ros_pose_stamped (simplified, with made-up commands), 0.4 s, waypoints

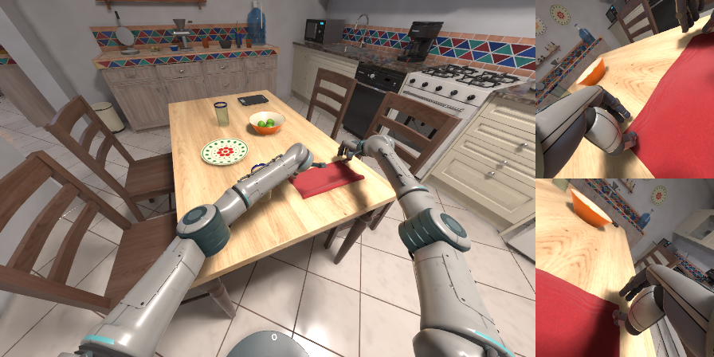R 798 -376 34, 27 4 -96, 96 12 27, 27, tips 15 27 122, 21 68 123, 4 69 123, -13 69 120, -28 70 108. L 708 -134 25, 13 -1 -99, -99 2 -13, 27, tips 15 -27 122, 21 -69 123, 4 -69 123, -13 -68 120, -28 -70 108. Camera 133 -3 539, 73 -3 -69, -4 -100 0
right_pose: {position: {x: 0.7981, y: -0.3758, z: 0.0342}, orientation: {x: 0.656, y: 0.742, z: 0.104, w: 0.086}}
right_gripper: {position: 0.0265}
right_thumb: {thumb_x: 0.0150, thumb_y: 0.0268, thumb_z: 0.1219}
right_index: {index_x: 0.0211, index_y: 0.0680, index_z: 0.1229}
right_middle: {middle_x: 0.0042, middle_y: 0.0686, middle_z: 0.1226}
right_ring: {ring_x: -0.0125, ring_y: 0.0687, ring_z: 0.1197}
right_little: {little_x: -0.0279, little_y: 0.0700, little_z: 0.1081}
left_pose: {position: {x: 0.7080, y: -0.1344, z: 0.0246}, orientation: {x: -0.698, y: 0.713, z: -0.048, w: 0.043}}
left_gripper: {position: 0.0265}
left_thumb: {thumb_x: 0.0151, thumb_y: -0.0271, thumb_z: 0.1218}
left_index: {index_x: 0.0209, index_y: -0.0686, index_z: 0.1231}
left_middle: {middle_x: 0.0036, middle_y: -0.0686, middle_z: 0.1231}
left_ring: {ring_x: -0.0126, ring_y: -0.0678, ring_z: 0.1196}
left_little: {little_x: -0.0278, little_y: -0.0703, little_z: 0.1079}

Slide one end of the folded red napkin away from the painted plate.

right_pose: {position: {x: 0.8074, y: -0.3736, z: 0.0419}, orientation: {x: 0.653, y: 0.739, z: 0.128, w: 0.108}}
right_gripper: {position: 0.0434}
right_thumb: {thumb_x: 0.0149, thumb_y: 0.0174, thumb_z: 0.1218}
right_index: {index_x: 0.0212, index_y: 0.0777, index_z: 0.1229}
right_middle: {middle_x: 0.0041, middle_y: 0.0773, middle_z: 0.1227}
right_ring: {ring_x: -0.0126, ring_y: 0.0777, ring_z: 0.1197}
right_little: {little_x: -0.0277, little_y: 0.0793, little_z: 0.1067}
left_pose: {position: {x: 0.7170, y: -0.1323, z: 0.0320}, orientation: {x: -0.697, y: 0.712, z: -0.065, w: 0.059}}
left_gripper: {position: 0.0428}
left_thumb: {thumb_x: 0.0150, thumb_y: -0.0177, thumb_z: 0.1218}
left_index: {index_x: 0.0210, index_y: -0.0776, index_z: 0.1231}
left_middle: {middle_x: 0.0036, middle_y: -0.0776, middle_z: 0.1231}
left_ring: {ring_x: -0.0125, ring_y: -0.0781, ring_z: 0.1196}
left_little: {little_x: -0.0277, little_y: -0.0800, little_z: 0.1067}
